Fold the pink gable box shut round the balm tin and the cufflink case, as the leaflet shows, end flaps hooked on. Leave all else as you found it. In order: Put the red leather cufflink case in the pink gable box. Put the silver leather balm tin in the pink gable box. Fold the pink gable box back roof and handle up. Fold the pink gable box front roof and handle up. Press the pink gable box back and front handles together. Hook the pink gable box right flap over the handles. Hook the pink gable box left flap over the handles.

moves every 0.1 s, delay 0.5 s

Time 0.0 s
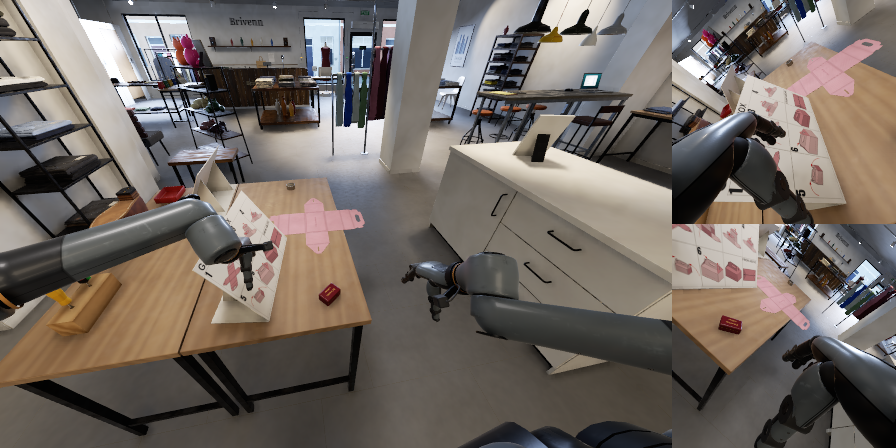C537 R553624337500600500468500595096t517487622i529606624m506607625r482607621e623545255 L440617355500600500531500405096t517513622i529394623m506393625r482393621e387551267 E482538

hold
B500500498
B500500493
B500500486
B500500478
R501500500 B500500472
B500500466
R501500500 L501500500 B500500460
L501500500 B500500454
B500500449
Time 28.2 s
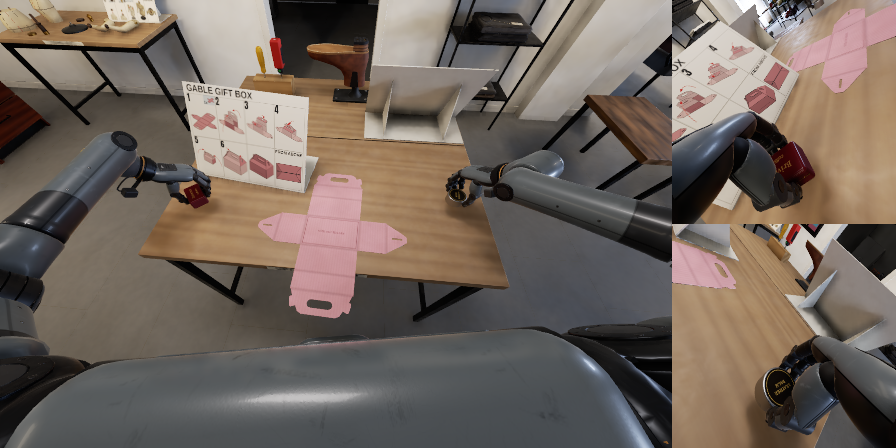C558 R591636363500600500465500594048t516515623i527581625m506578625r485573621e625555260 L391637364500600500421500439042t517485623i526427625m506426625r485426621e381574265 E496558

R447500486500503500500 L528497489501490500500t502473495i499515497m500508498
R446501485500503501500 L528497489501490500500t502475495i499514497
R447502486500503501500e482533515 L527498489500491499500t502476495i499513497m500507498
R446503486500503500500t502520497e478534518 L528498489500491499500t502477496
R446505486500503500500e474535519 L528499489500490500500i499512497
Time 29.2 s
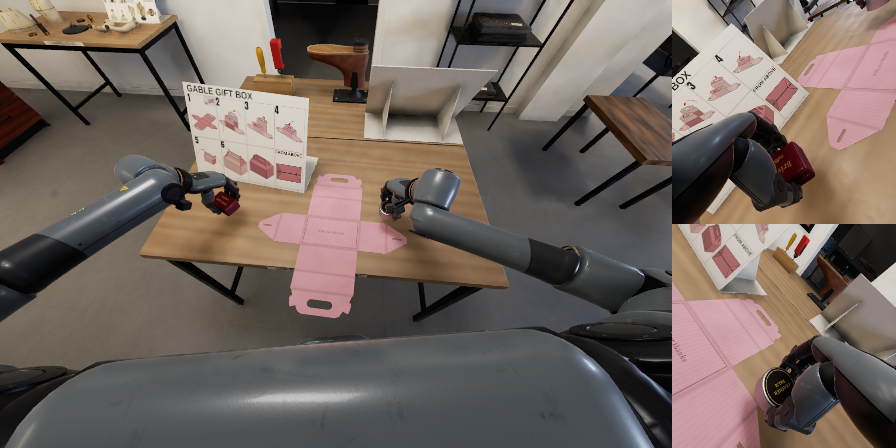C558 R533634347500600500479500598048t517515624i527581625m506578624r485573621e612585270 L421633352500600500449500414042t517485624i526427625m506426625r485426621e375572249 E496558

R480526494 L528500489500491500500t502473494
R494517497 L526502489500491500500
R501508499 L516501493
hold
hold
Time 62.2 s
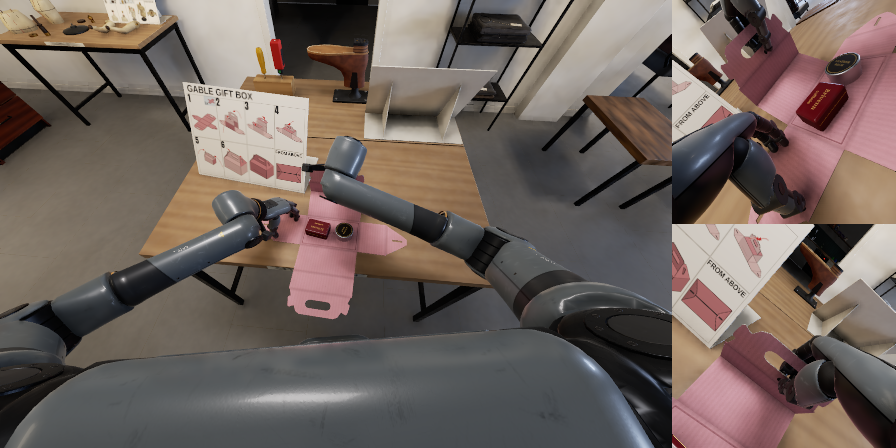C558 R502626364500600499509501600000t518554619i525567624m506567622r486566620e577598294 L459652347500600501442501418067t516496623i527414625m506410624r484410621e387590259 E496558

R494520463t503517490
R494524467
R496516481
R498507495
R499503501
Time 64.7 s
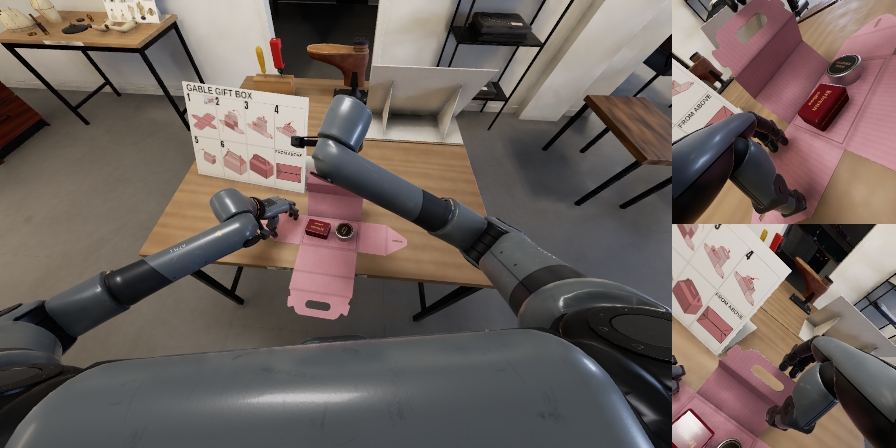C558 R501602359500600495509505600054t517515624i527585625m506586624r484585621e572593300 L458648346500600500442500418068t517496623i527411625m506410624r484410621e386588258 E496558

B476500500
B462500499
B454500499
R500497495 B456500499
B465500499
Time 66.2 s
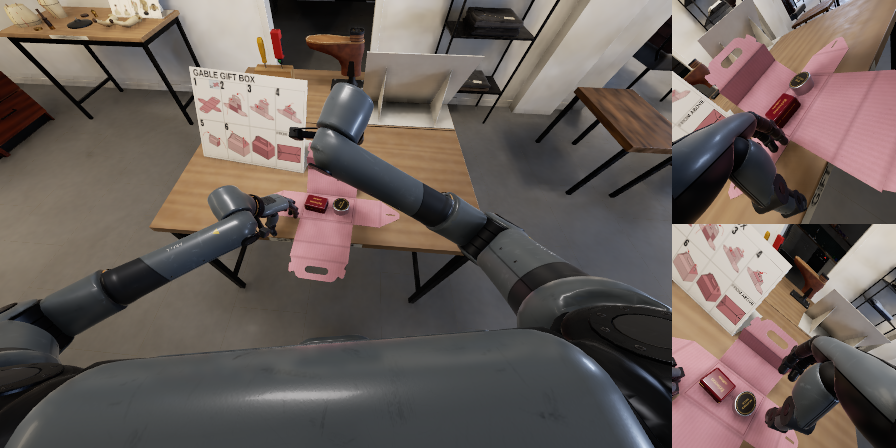C558 R501601359500600494509506599049t517514624i527580625m506580625r484580621e572593300 L458648345500600500443500418069t517496623i527410625m506410624r484410621e386588258 E496558

hold
R500508494502493502500 L503489493503500498500t500495500i500504500m500505500r500505500
R500517489505486503500 L505481487505500496500
R501520486506484503500 L507482481506500496500t500499500i500500499m500500501
R500519485506484504500 L511486476506501496500t500492500i500504500m500502500
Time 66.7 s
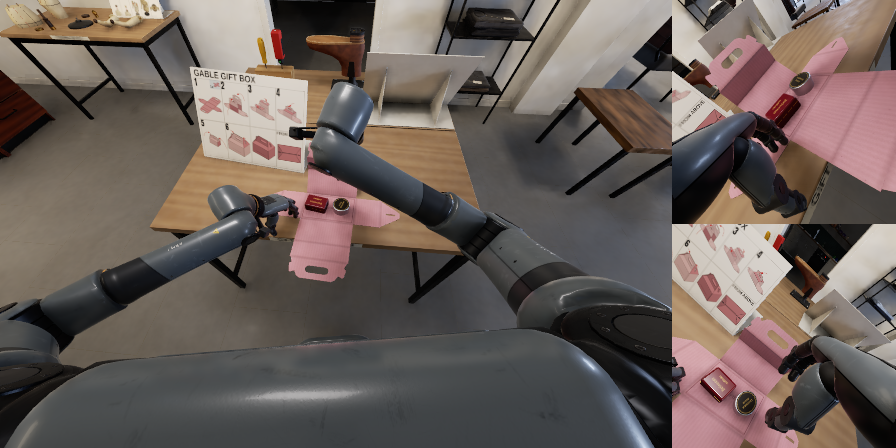C558 R501601359500600495508505599049t517514624i527580625m506580625r484580621e572593300 L458648346500600500443500418069t517496623i527410625m506410624r484410621e386588258 E496558

R499519487505484504500 L511490475506501496500t500499500i500502500m500501500
R500520488505484504500 L511493475506500495500t500494500i500504501m500503500
R500521488505484504500 L511496474506500495500t500503500i500499500m500501500
R500521487506484504500 L512498473506500496500i500499500
R501520488506484504500 L513500473506500496500t500503500m500499500
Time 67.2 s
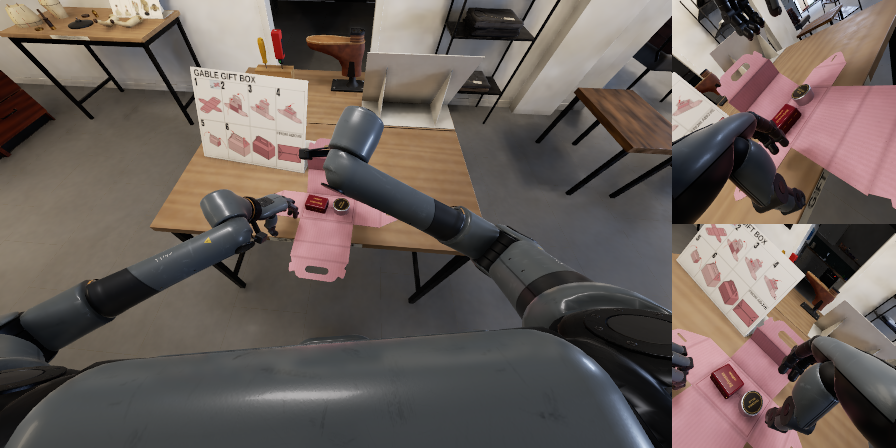C558 R501608354496600502488498599049t517514624i527580625m506580625r484580621e582597291 L461641340505600508443509419063t517493624i527413624m506413625r484415621e383587249 E496558

R501521489505484503500 L513502473506501496500
R500522490505484504500 L512504473506501496500
R500521491505484504500 L512506474506500495500
R501521491505484504500 L512509475506500495500
R501521491506484504500 L512512476506501496500
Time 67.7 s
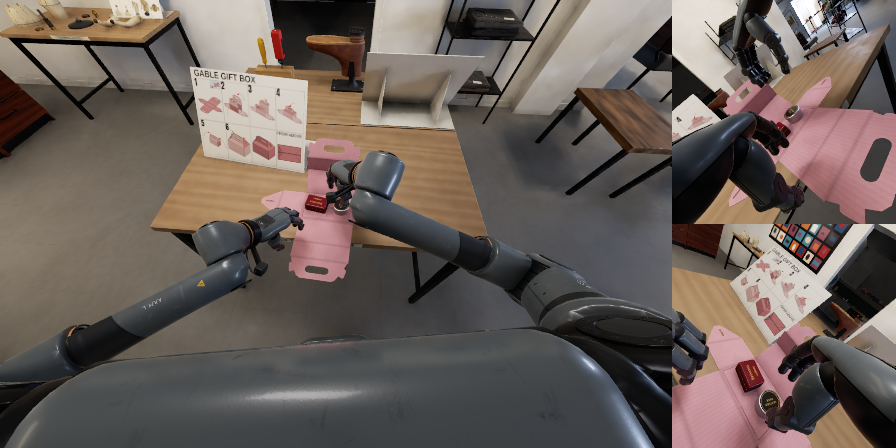C558 R500619348487599510459485590049t517514624i527580625m506580625r484580621e594599278 L468638326514597520444524421059t517491624i527415625m506416624r484415621e384592232 E496558

R501523492506484504500 L511517478505501496500
R501523493505484504500 L510520483505500495500
R501522495505484504500 L507525490506500495500
R501522496505484504500 L505526496506500496500
R501522498505484504500 L503519505
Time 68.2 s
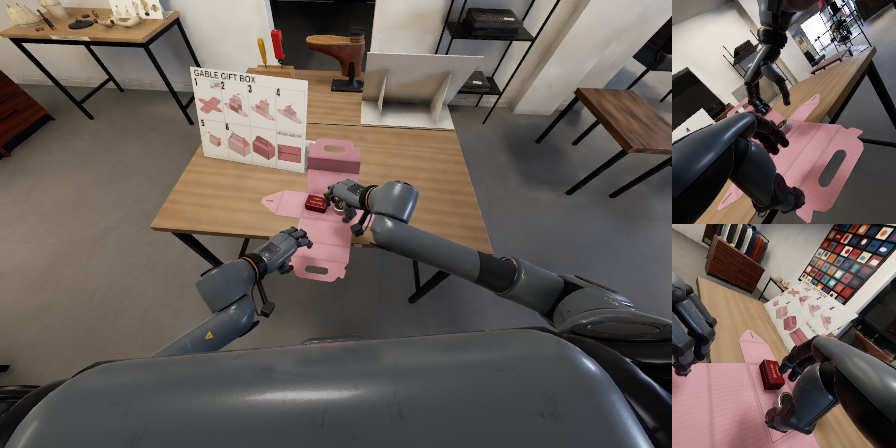C558 R500630342477596515435473571049t517514624i527580625m506580625r484580621e603596270 L475641312522593531446538425060t517491624i527415625m506415625r484415621e393596210 E496558

R501521500505485503500 L502510512501500499500
R502518501503491502500 L501501512
R501512501 L500492508
R501507499t500499500 L499481505500499500500
L499474506500498500500
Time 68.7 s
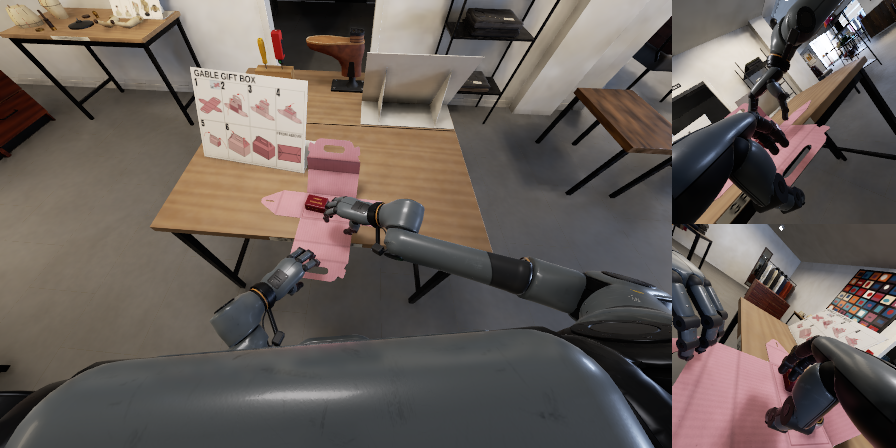C558 R499643339465592516419461545049t517514624i527580625m506580625r484580621e609587274 L479653306529587540449550430060t517491624i527415625m506415625r484415621e407601199 E496558

Rt501496500 L499471511500497500500
Rt501495501 L499470516
Rt501494501 L499471520500498500500
Rt501493501 L500473523500497500500
L501477526t499499500
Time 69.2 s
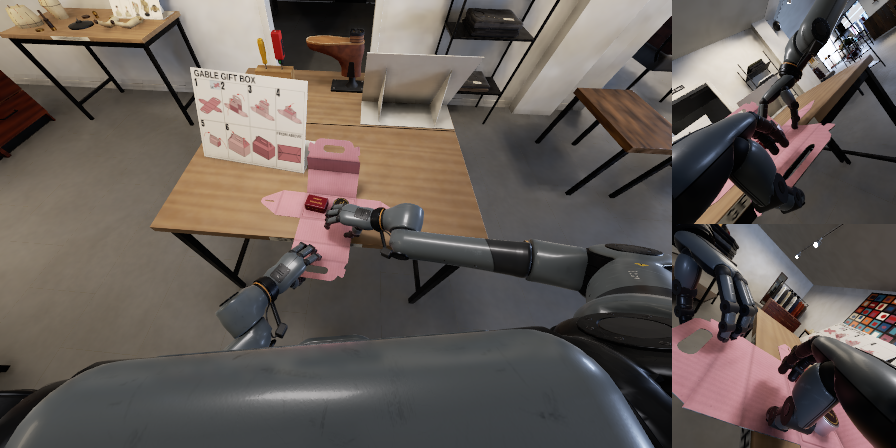C558 R500648339461590516416457534046t516517623i527580625m506580625r484580621e608582280 L479648311529586541450550429060t517491624i527415625m506415625r484415621e404602203 E496558

Rt501492500 L502481527500498500500
L501489517
R500506499t501492501
Rt500491501 Lt499498500
hold
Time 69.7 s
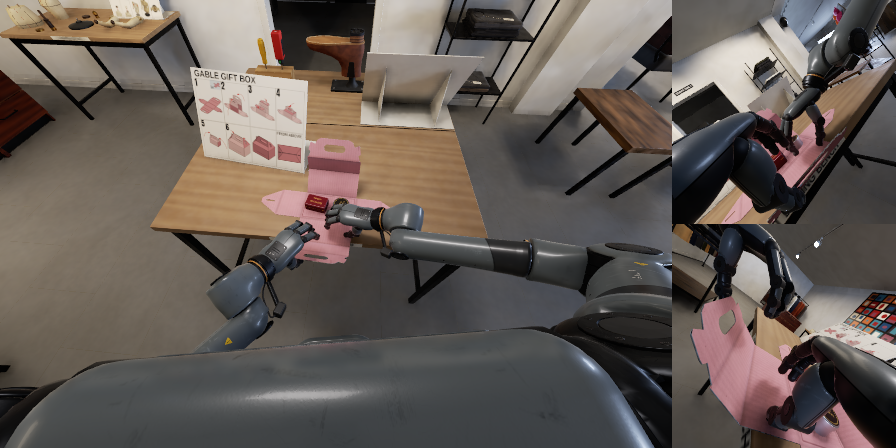C558 R500648339461591516416458534047t517517623i527580625m506580625r484580621e609582280 L479633321527586542454550427061t517492624i527415625m506415625r484415621e400604215 E496558

Rt501490500
hold
L500500502
Rt501490500 Lt500499500
Rt501489501
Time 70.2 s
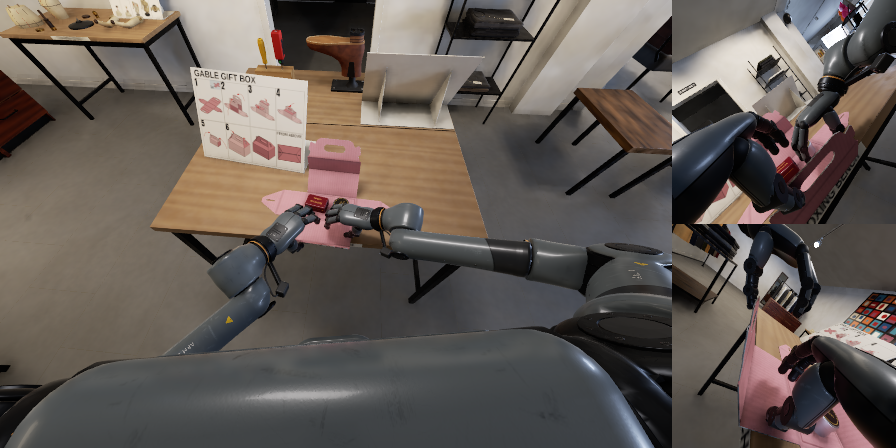C558 R500648339461591516416457534048t516516624i527580625m506580625r484580621e609582280 L480629326527586543455550426060t517492624i527415625m506415625r484415621e400605219 E496558

L500501501
hold
R501507499t501489500
L497509496i500505500m500506500r500505500
Rt501488500 L492524486500501500500t501500500i499511500m500511500r501511500
R501501499t501488500 L491530481500502500500t501500500i499512500m500512500r501512500
R501491499 L494525484t500498500i500501500m500501500r500505500
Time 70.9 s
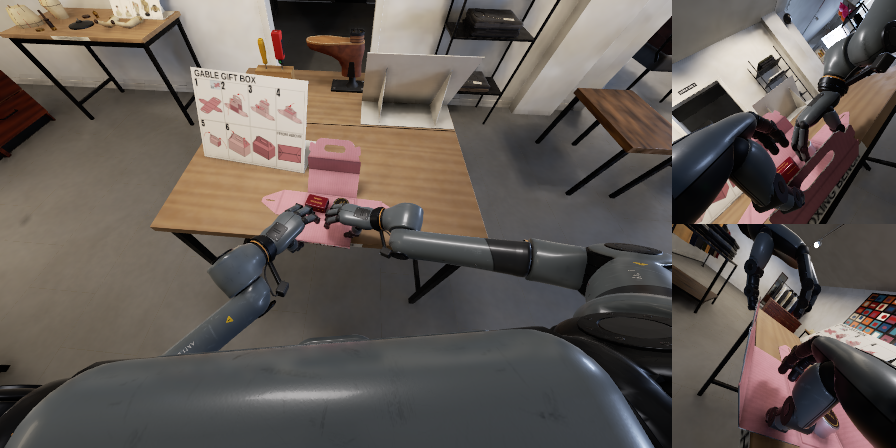C558 R499648339461590516416457533049t517515624i527580625m506580625r484580621e609582280 L479629327527586543455550426060t517491624i527415625m506415625r484415621e400605219 E496558

R511486500498501497500 L497516490t500486499i500503499m500500499r500503500
R528487501496503493500t500502500 L498507495t501473496i499510498m500504498r500502500
R540493506495505490500t499508500 L498503497t503463491i499519496m500510498r500503500
R542499513494505488500t499509500 L499502498t503467489i498519495m500513498r500503500
R539503521494505488500 L499502498t502480492i499514496m500511498
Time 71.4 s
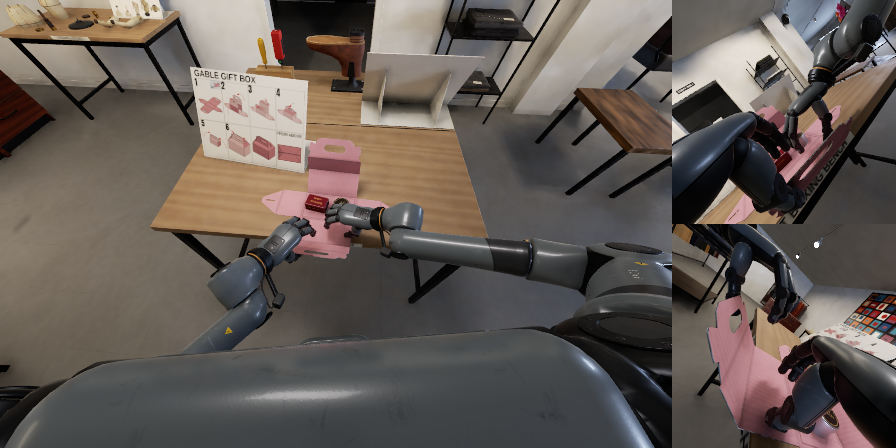C558 R500647339461591516416458534054t517509624i527580625m506580625r484580621e609581280 L477638321527586542454550427049t517491624i526426625m506426625r485426621e401603210 E496558

R535506527494505488500 L498502498t497522506i501490503m500496502
R531510532494505487500 L498501498t497527507i501488503
R527512535494505487500 L499501498t497528506i501487503
R518513527495504491500 L500494502t500507502i500497501
R508513513498502495500 L501483507t501497499i500502499
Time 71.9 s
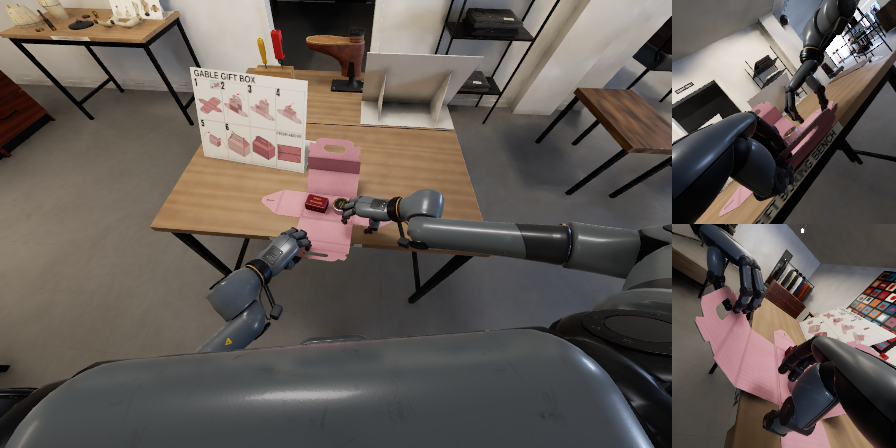C558 R517644343477597510413475542052t517511624i527580625m506580625r484580621e615563282 L475642318527586542454550427002t519457617i525439622m506436622r485429621e402602207 E496558

R502511503 L503470516499497501500t501493499i500503499
R500505500500500500500 L506460528499493501500e499512534
L507461534497489501500
R500503500 L506472534495487502500
Rt500502499 L505482532494486503500
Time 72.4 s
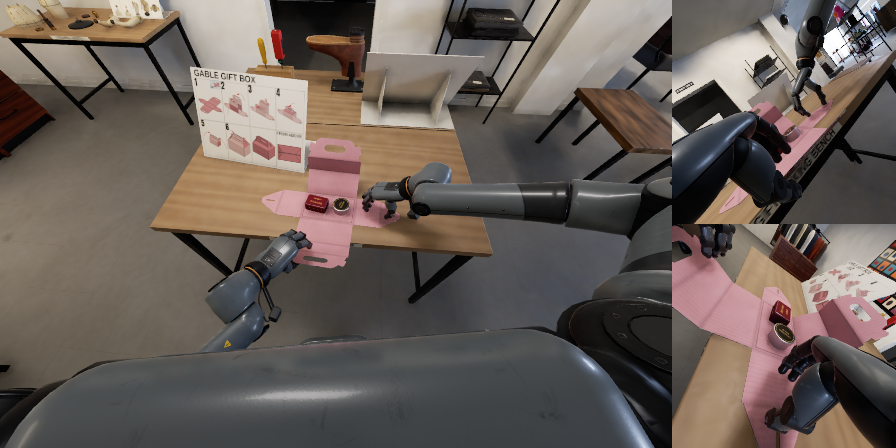C558 R532651358498600501414498551050t517513624i527580625m506580625r484580621e610559292 L475640318527586542454550427037t516482625i526428625m506430624r485430621e400602208 E496558

L504489531493486504500t500498499
L503493530492486503500
L502495528491485502500
Rt501502500 L502497521493488502500
L501499510t499499500
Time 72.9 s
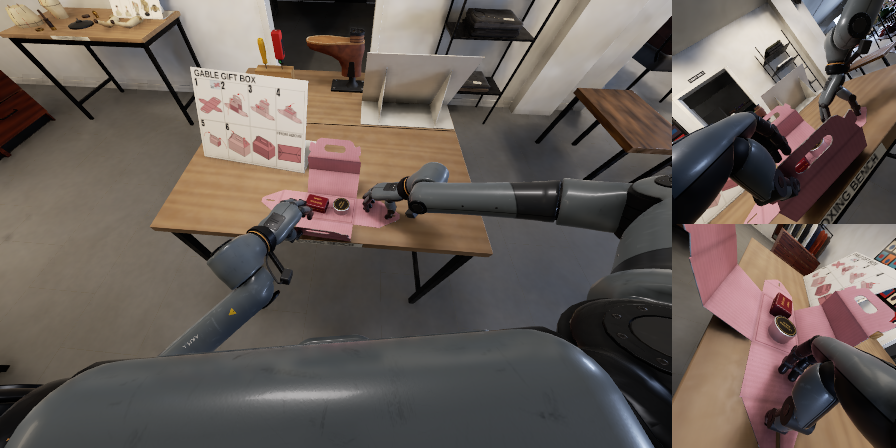C558 R532652358499600501414499551051t517512624i527580625m506580625r484580621e609559292 L477623334518590541466544417031t517478624i526430624m506430624r485430621e407612229 E496558

Rt501503501
Rt500503501 Lt500499501
Lt500499501
hold
hold
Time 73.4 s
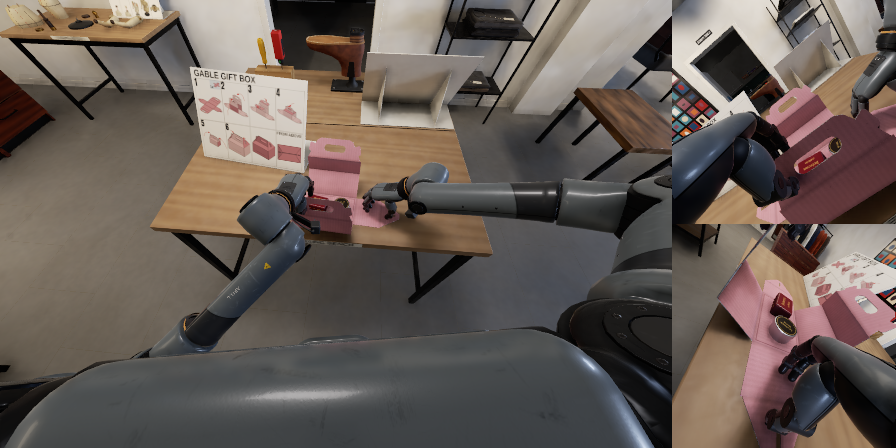C558 R532652358499600501414498551051t517513623i527580625m506580624r484580621e609559292 L478620347505595530486531406030t517476623i526430624m506430624r485430621e419617246 E496558

hold
R500505500 L499503498t500498499i500502500m500502500r500503500
R500506500 L499506495500501500500i500504500m500504500r501506500
R500507499 L499507495500502500500t500499500i500504500m500505500
Rt500504500e499500501 L500507496t500501500i500504500m500505500r501506500
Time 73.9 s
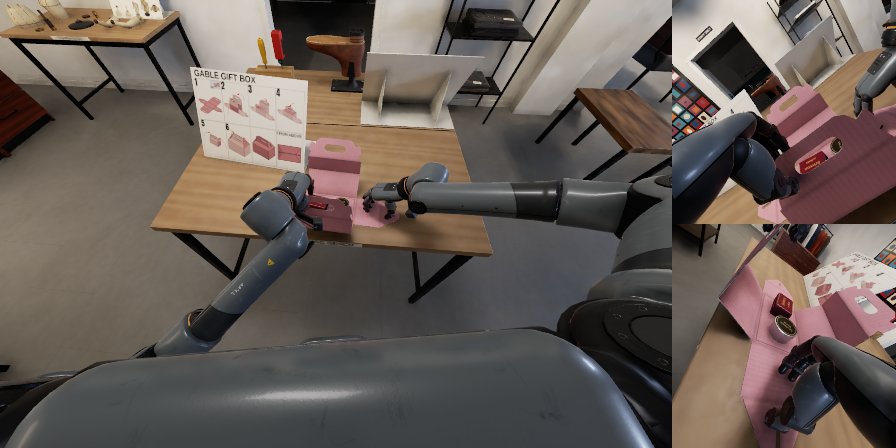C558 R532652358499600501414499551050t517513624i527580625m506580624r484580621e609559293 L478620347505595531486531406029t517476624i526430624m506430624r485430621e419617246 E496558

L500507496500501500500i500504500m500505500r501506500
L499507495500502500500i500504500m500505500r501506500
L499507495i500504500m500505500r501506500
Rt501504499 L499507496500501500500i500504500m500505500r501506500
L500507496500502500500i500504500m500505500r501506499
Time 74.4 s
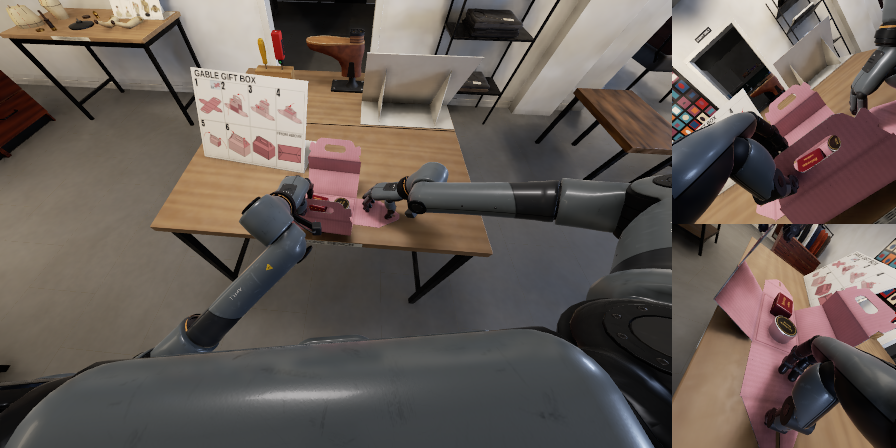C558 R532652359499600501414499551051t516512624i527580625m506580624r484580621e609559294 L478622345505595531484531406024t517475624i525434624m506434624r486436621e418617243 E496558

Rt501505499 L500507496i500505500m500505500
L499504498499501500500i500505500m500505500r500502500
L500502500i500505500m500504500
Rt502506500 Li500505500m500503500
Ri500500501 Lt500493499i500502499m500500499r500503500
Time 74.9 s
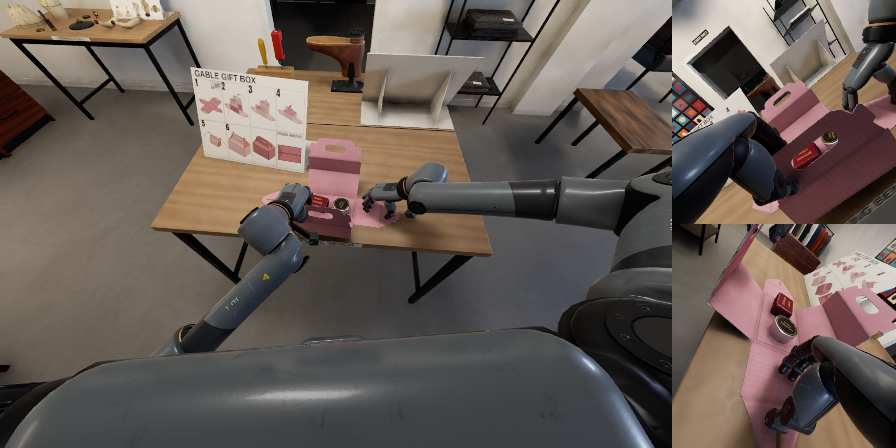C558 R532652359499600500414499551051t516512623i527580624m506580624r484580621e609559294 L478625342506595531482531407018t517476623i525440625m506442625r487445621e415616238 E496558

Rt502506501 Lt501483497i500505497m500502498
Lt503474492i499510495m500505497
Lt503477491i499510495m500506497
Rt501505500 Lt503479492i499512495m500507497r500506497
Li499513494
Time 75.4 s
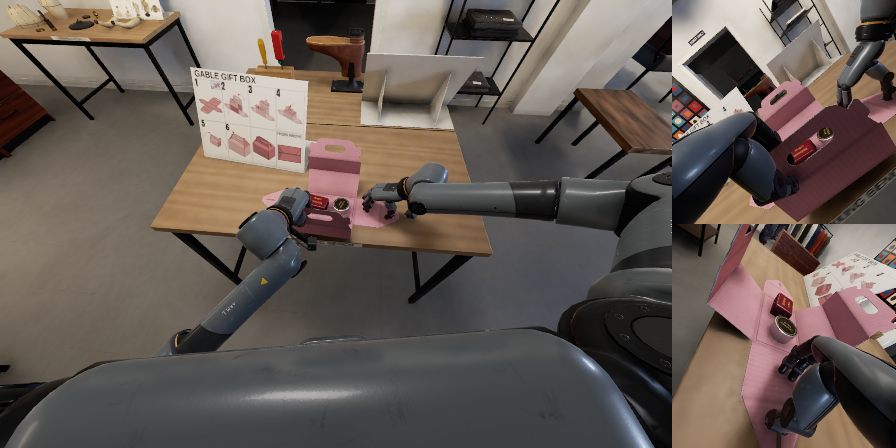C558 R532652359499600501414499551051t516512623i527580624m506580624r484580621e609559293 L478627340506595530480531407011t517476623i524447625m506449625r487448621e415616238 E496558

Ri500500499 L500500504t503478492i499514494m500508497
L502495515502500500500t503476490i499514494m500508497
L504491527504500499500t504475489i499515493
L505491533505500499500m500508496e505500525
L506494535505499499500e506500525
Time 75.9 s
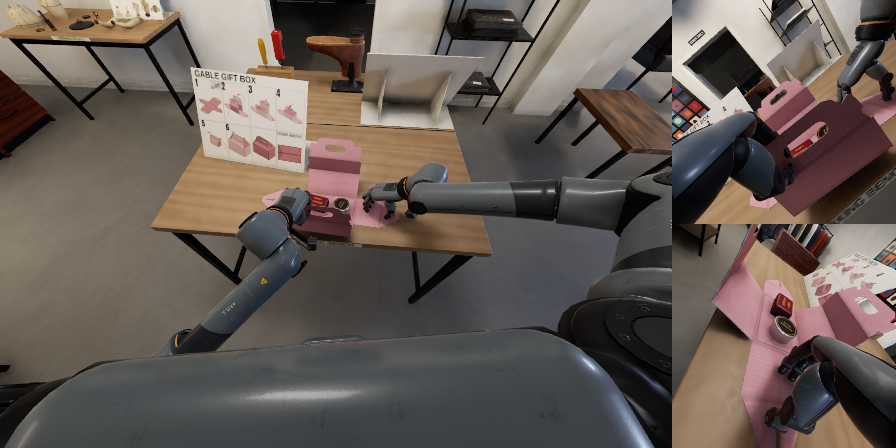C558 R532652359499600501414499551050t517514624i527580625m506580624r484580621e609559294 L478627340506595530480531407000t517464621i524451623m506451623r487451621e415616238 E496558

L506499536506499499500
L506504536506500499500
Rt502504500 L505509534506500499500
L504511531
L502505518498499500500
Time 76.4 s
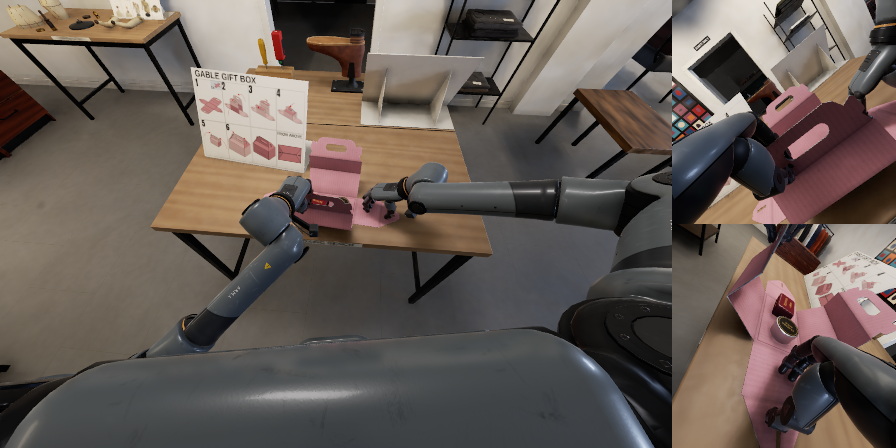C558 R532652359500600500414499551049t517514624i527580624m506580624r484580621e609559294 L479623352508593535480536409000t516464622i524452623m506452624r487451621e417616249 E496558

Rt501503500 L500496506491499502500
L499492500488500503500
L499493499488500503500
L499496500492500502500
Rm500501500
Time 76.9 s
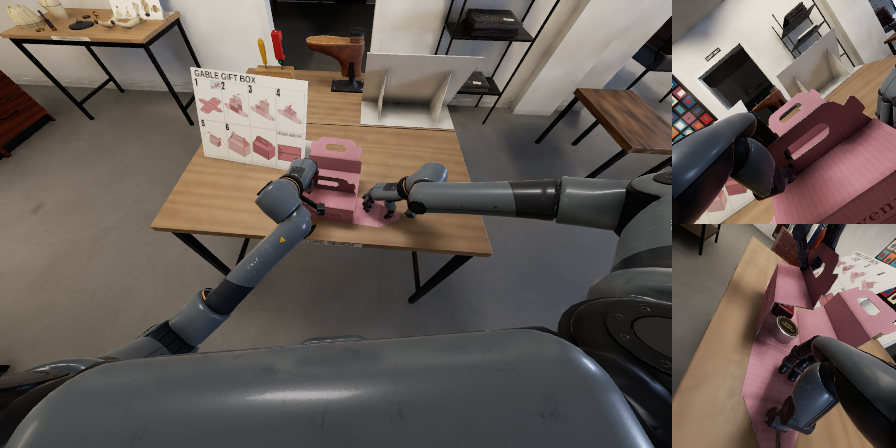C558 R532652359499600501414499551049t517514624i527580624m506580624r484580621e609559294 L482625369509590542481543412000t517464622i524452623m506452624r487451621e422615258 E496558

Rt501502500
hold
Lt503478492i499511495
Rt500502500 Lt502487496i500499499m500503497r500504498
Lt500513504i503468503m500477504r499493501
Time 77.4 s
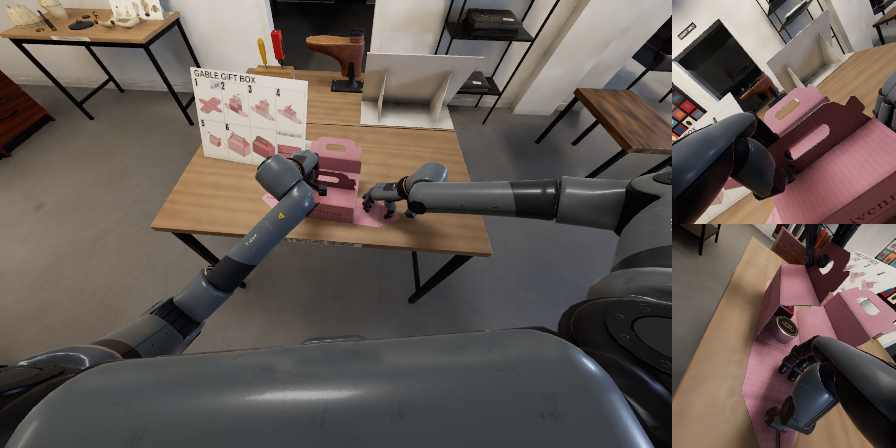C558 R532652359499600500414499551049t517514624i527580624m506580624r484580621e608559294 L482622368505597525480526406000t517464622i524452623m506452624r487452621e422612266 E496558

Lt499547499i506436494m500443500r496459503
Lt499567488i507428483m500428488r494438494
Lt500555482m500445481r493432481
Rt501502500m500500501 Lt501528485
Ri500501501 Lt501512491i501493495
Lt501505496m500496497r499494495
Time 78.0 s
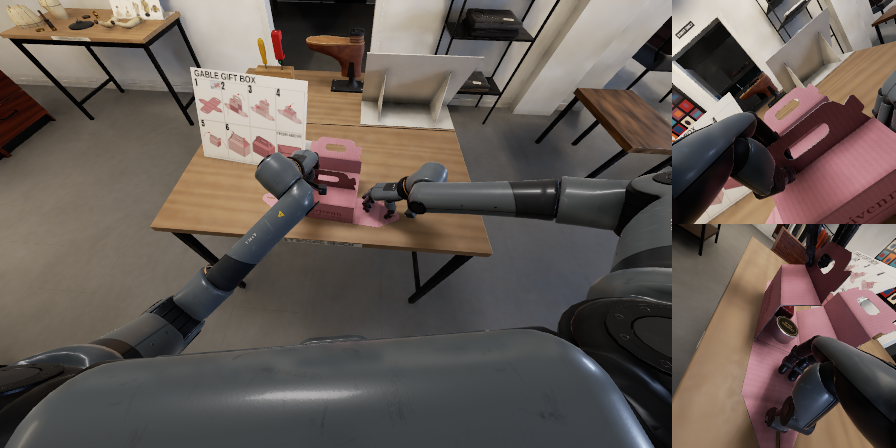C558 R532652359499600500414499551049t517514623i527580624m506580624r484580621e609559294 L482622368505597526480526406018t517470624i525432626m506438626r487446622e422612266 E496558

Lt500503497i500499499
hold
L500500504500499500500m500499499
Rt500502500 L501497520504498499500
L503493538508497498500
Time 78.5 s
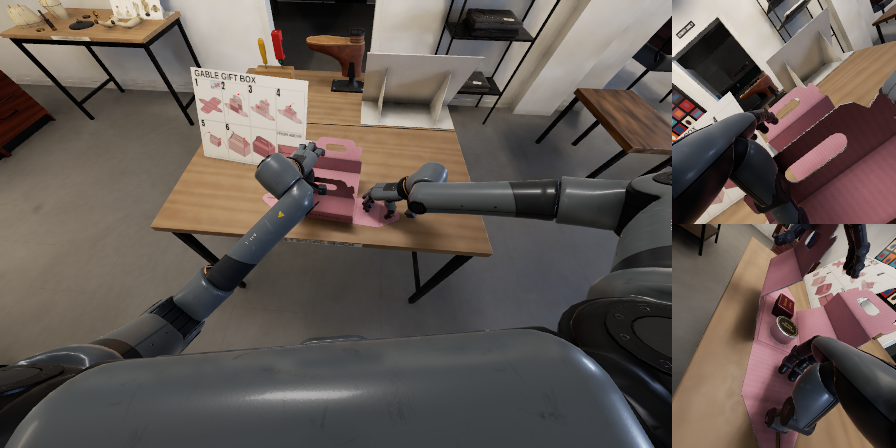C558 R532652359499600501414499551050t517513623i527580625m506580625r484580621e609559293 L482622368505597526480526406096t517535608i532371607m506371609r480370605e422612266 E496558

Ri500500499 L505493545508498498500e511490525
L507496545505499499500e512486529
Rm500501500 L506503539497499501500
L505510530490500502500
Rm500501500 L503512518485500502500
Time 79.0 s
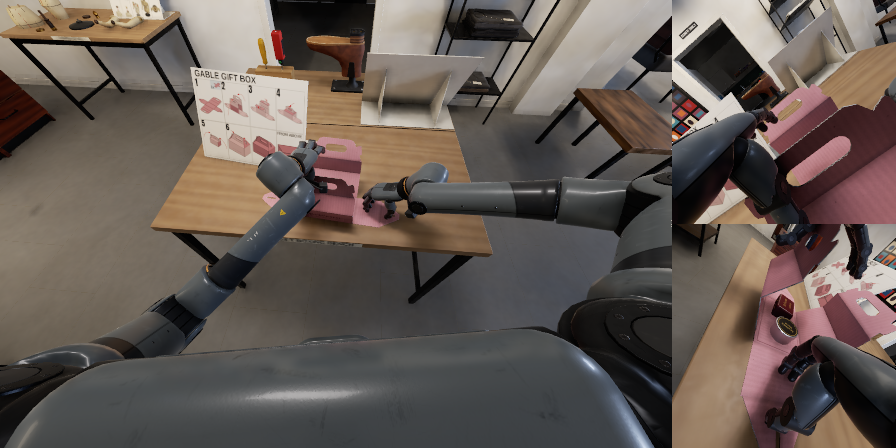C558 R532652359499600501414498551050t517513623i527580625m506580625r484580621e609559294 L482621374506595530482530406096t517537606i532370607m506369607r479369604e425611270 E496558

Rt500502501 L501511504484500503500
L498505485488500502500
L495498470493500501500
L493495463496500501500
L493497462495500501500
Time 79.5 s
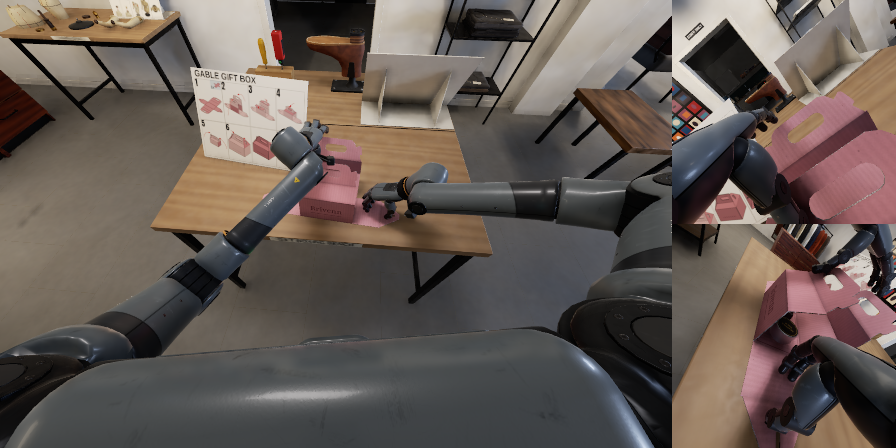C558 R532652359499600501414499551050t517513623i527580624m506580625r484580621e609559293 L485622394504597525483525405096t517537606i532370607m506369607r479369604e432602286 E496558

L494500463493500501500
Rt501502500 L494501466493500502500
L496501480495500501500
Rm500499500 L499501494
Rm500499500
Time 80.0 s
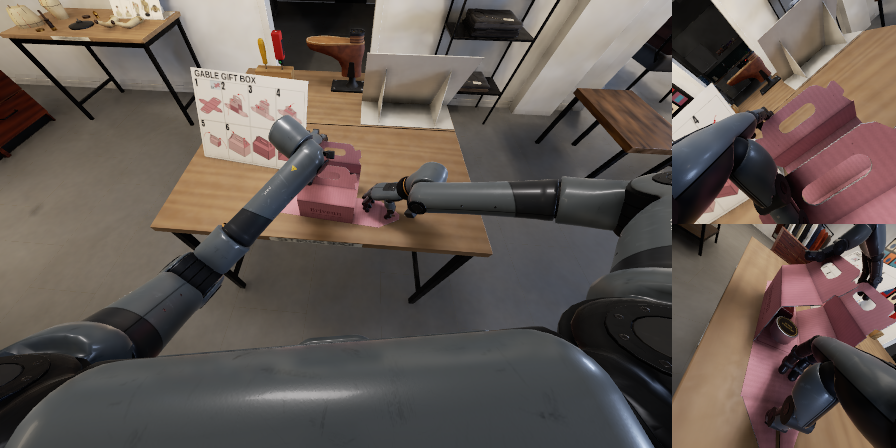C558 R532652359499600500414499551050t516514624i527580624m506581625r484580621e609559294 L483622380502600508483508402096t517537606i532370606m506369607r479369604e429605281 E496558

L500502501499500501500
Rt501502500 L500501501
Rt501502499
L501501502
L501501507
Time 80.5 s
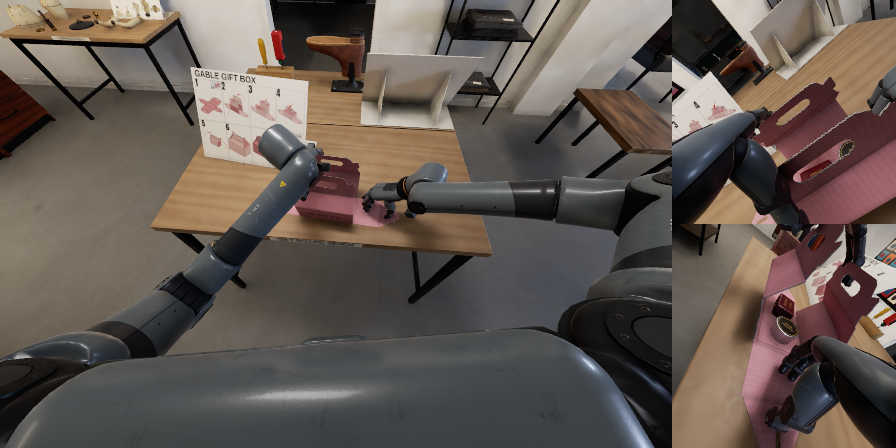C558 R532652359499600501414499551050t517514624i527580624m506580625r484580621e609559294 L481622368501600501483501402096t517537606i532370606m506369607r479369604e427608277 E496558

L502501511
L501501508
hold
L500501501i500501500
Rt501503501
